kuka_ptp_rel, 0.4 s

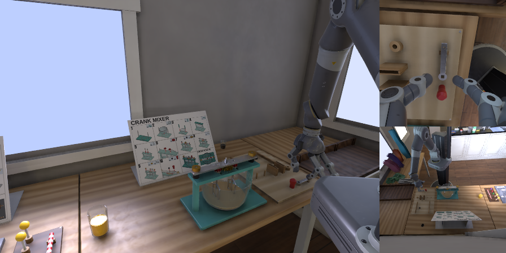R joints -25 33 -25 123 19 34 117, 499 19 873, 0 0 -100, -84 -54 0, 38, tips 0 -32 175, 30 124 157, 0 30 178, -30 125 157. Torso joints 782. Base. Camera -318 446 1342, 94 8 -32, 9 -100 1

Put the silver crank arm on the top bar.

PTP_REL {A1 0.36, A2 0.54, A3 0.46, A4 0.06, A5 0.66, A6 -0.69, A7 -0.23}
